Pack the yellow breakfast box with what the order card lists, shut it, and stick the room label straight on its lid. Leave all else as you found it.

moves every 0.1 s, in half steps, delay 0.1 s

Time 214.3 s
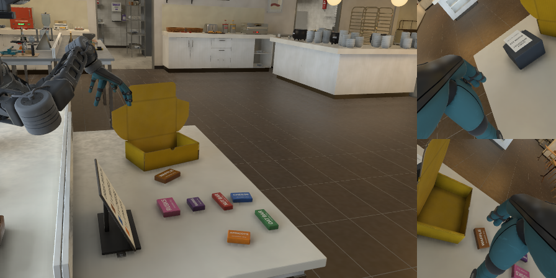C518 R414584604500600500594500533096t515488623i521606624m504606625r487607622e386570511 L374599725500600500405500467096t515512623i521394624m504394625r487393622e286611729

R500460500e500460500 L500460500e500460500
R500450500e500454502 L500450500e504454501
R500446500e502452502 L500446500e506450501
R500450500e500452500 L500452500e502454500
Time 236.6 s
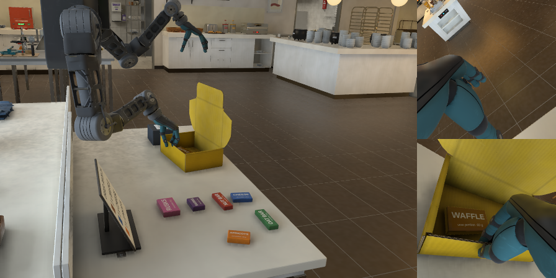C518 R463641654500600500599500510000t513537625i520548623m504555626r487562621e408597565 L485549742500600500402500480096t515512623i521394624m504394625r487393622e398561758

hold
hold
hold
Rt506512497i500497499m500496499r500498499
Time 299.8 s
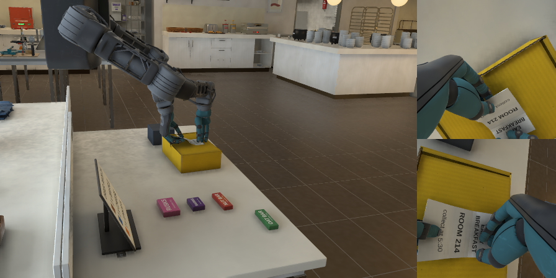C518 R496634650499589454503546589012t515532624i521558624m504559624r488563622e468559570 L476630645572560535554420526000t516457624i521443625m504442624r487446622e441559716

Ri501515503m499514505 Lt500513500i500489500m500490500r501493499
Ri501516503 Li500490500r500492500
Rm499514505 Li500492499m500495500r500493500
Ri501517503m499515505 Lm500498501
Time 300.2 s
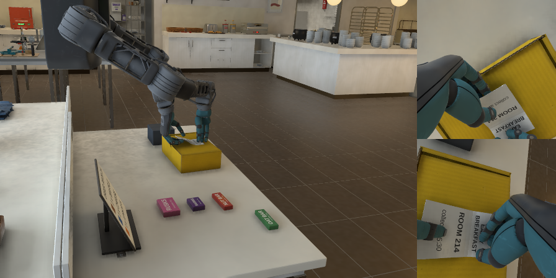C518 R496634650499589454503546589012t515532624i521559625m504559624r488563622e468559570 L477630645572560535554420526020t516468624i521433625m504433625r488438622e441559716

L495498497i500497500
Ri501518503m498516505
L495496497t499501501i500500501
Ri501518503m498516505 L494496499
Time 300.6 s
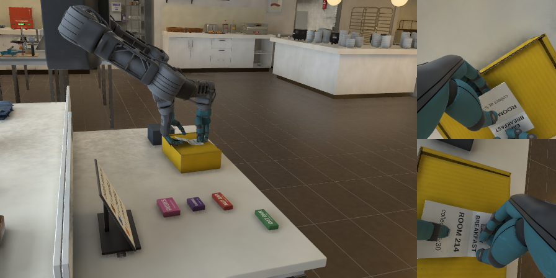C518 R496634650499589454503546589013t515532624i521560625m504560624r488563622e468558569 L477630645572560535554420526024t516470624i521431625m504431626r488435622e441559716

Ri501519503m498517505 L489496495i499502500
L484498496i500504500m500504500
L472498489i500504500
Ri501519503 L461496489t500507500i500496500m500496500r500493500
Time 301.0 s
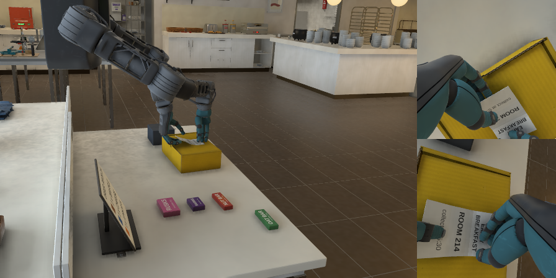C518 R496634650499589454503546589014t515532624i521560625m504561625r488563622e468558569 L473629643572560535554420526022t515471625i521434626m504434626r488435622e441560715

R497514497m499517505 L451490501t500510500i500492500m500491500r500490500
R497510497i501519503 L446484523i500492500
R491496496 L443476551500494502500
R483484494 L445468572497488505500
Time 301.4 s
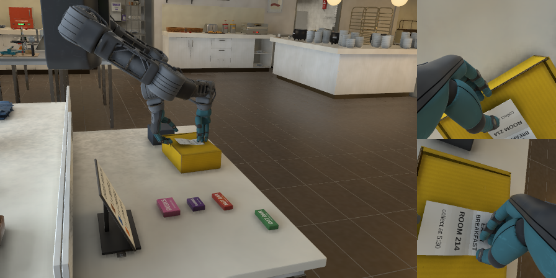C518 R496633650499589454503546589017t515532624i521564626m504564626r488563622e469558568 L464627645572560535554420526039t515480625i521426626m504426626r487426622e438560721

R463486490 L456466584491474510500
R449494480i501505501m500506502 L466470589487462513500
R457510480i500489499m500497500 L474474586484452517500
R476524488i499484498m501492498 L477476585484448517500
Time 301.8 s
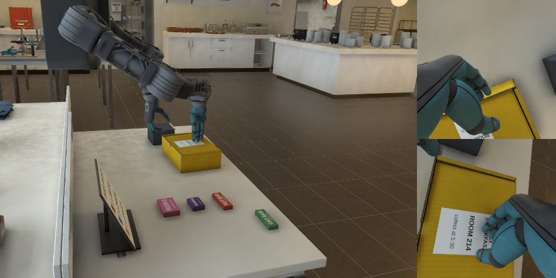C518 R488631647499589454503546589031t515532624i522579628m503577630r488563622e468559563 L455620664558569544553427544040t515481625i521426626m504425626r487425622e428557740

R489530495m501491498 L481478584484450517500
R493528494i499493498m501490497 L481480576484454517500
R495522493i500497499m500493498 L485486556487464513500
L490492537492476508500
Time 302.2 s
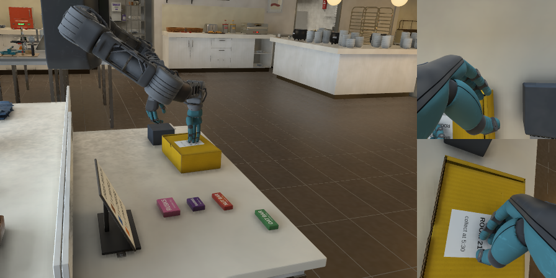C518 R486634647499589455503545589013t515532624i521560625m504560625r488563622e467560563 L450616681532580551541440569040t515481625i521426626m504425626r487425622e415552755

L496496516497488503500
Ri501504501m500502500 L499498504
R498512491i501505502m500503501
R498510491i501506502m500504501
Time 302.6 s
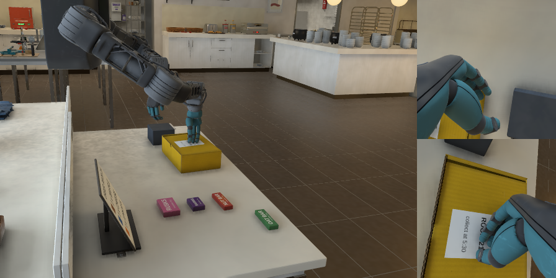C518 R486635647499589455503545589011t515532624i521558624m504557623r488562621e467560563 L449615685526582551537443573040t515481625i521426626m504425626r487425622e413551757

R498500491i500507502m500505502
R494488490i500508502m500506502
R480480487i500507502
R466476486i500503501m500501500
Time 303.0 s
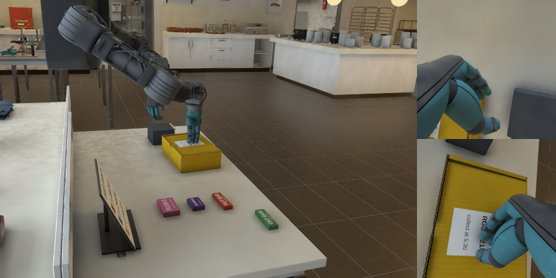C518 R485633645499589454503546589017t515532624i521564626m504563625r488563622e467560561 L449615684526582551537443573040t515481625i521426626m504425626r487425622e413551757

R459490482i500498500m500499500
R459508482i500496499e495502478
R472524488
R491528496
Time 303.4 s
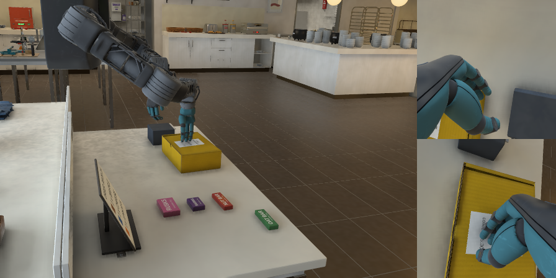C518 R477632642499589454503546588016t515532624i521563626m504562625r488563622e466560556 L449615684526582551537443573040t515481625i521426626m504425626r487425622e413551757

R500522500500500500500
R500514500
hold
Ri500505501m500505502
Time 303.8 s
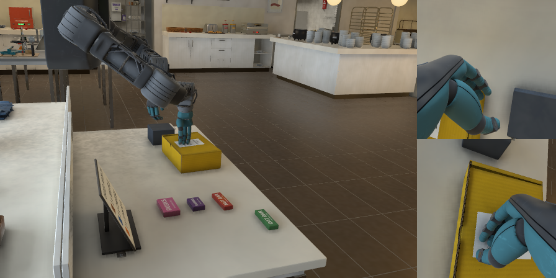C518 R476635642499589454503546589011t515532624i521558624m504558624r488562622e465561556 L449615684526582551537443573040t515481625i521426626m504425626r487425622e413551757

Ri500506502
Ri500507502m500506503
Ri500508502m499507503
Rm499508503
R499508496t500494500i500515502m499514503r500505500
R501498496t500487500i500523501m500523502r500512500 L497494503
R501484494i500527501m500525502r500510500 L494488509
R504462491i500525500m500522501r500508500 L491478521
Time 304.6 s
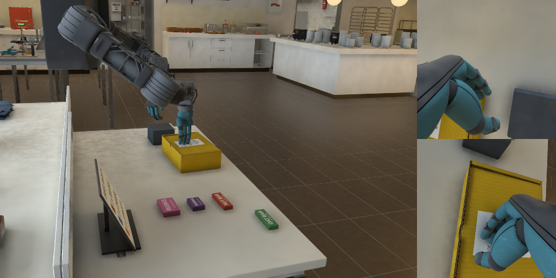C518 R476633641499589454503546589036t515522624i521573625m504573625r488572622e465560556 L448614685526582551537443573040t515481625i521426626m504425626r487425622e412550758

R509444479i501517500m500515500r500503500 L490468526
R522430456i501499500m500498500 L487462530
R532426433i500489501m500491500 L487460530e476466525
R536428422i500487501m500489500 L488462528e476468523
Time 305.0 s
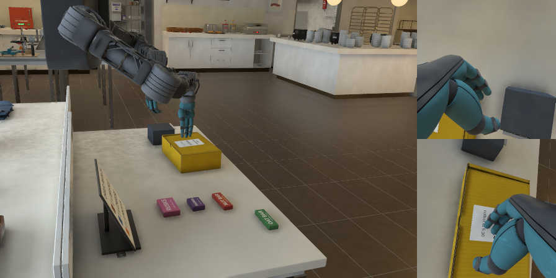C518 R480619633499589454503546589048t515519624i521583625m504581626r488575622e467554546 L446607691526582551537443573040t515481625i521426626m504425626r487425622e407544763

R534436424i500492500 L488466526e477472519
R526454438 L491474521
R518470459 L495482513
R508486481 L496492507
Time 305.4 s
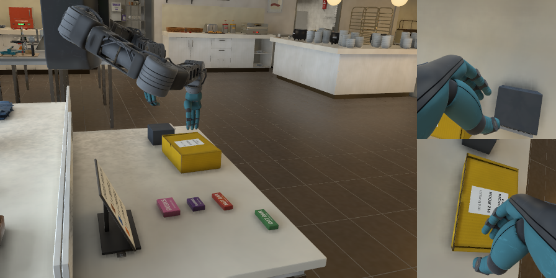C518 R486609620499589454503546589041t515519624i521575625m504575625r488575622e464547535 L444601696526582551537443573040t515481625i521426626m504425626r487425622e403540766

R503494495
hold
hold
hold
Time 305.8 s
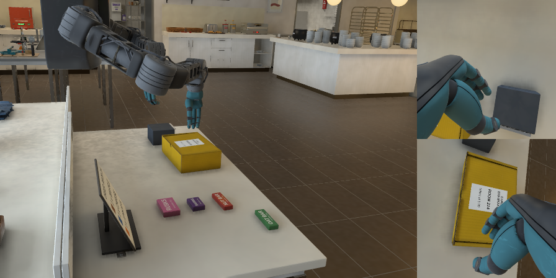C518 R486608619499589453503547588041t515519624i521575625m504575625r488575622e464547534 L444600696526582551537443573040t515481625i521426626m504425626r487425622e403539767

hold
hold
hold
hold
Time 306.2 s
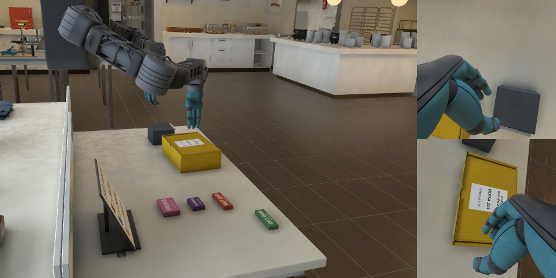C518 R486608619499588453503547588041t515519624i521575625m504575625r488575622e464547534 L444600696526582551537443573040t515481625i521426626m504425626r487425622e403540767

hold
hold
hold
hold
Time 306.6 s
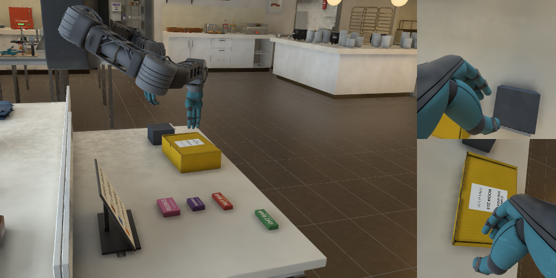C518 R486608619499588453503547588041t515519624i521575625m504575625r488575622e464547534 L444600696526582551537443573040t515481625i521426626m504425626r487425622e403540767

done
